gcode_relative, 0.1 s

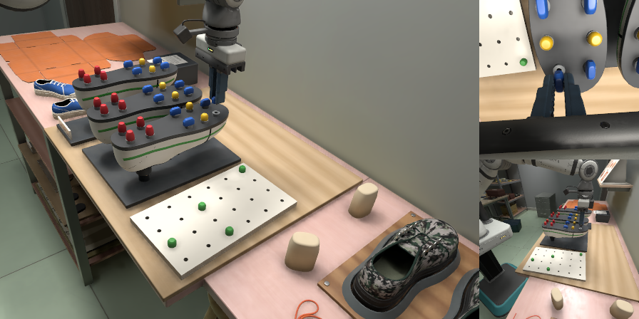R 679 301 192, 0 -1 -100, -29 96 0, 11. Camera 407 -384 558, 36 72 -59, 92 -39 9

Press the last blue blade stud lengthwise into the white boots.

G91 G1 X0.1 Y0.0 Z-3.5 A0.0 B0.0 C0.0 S0.0
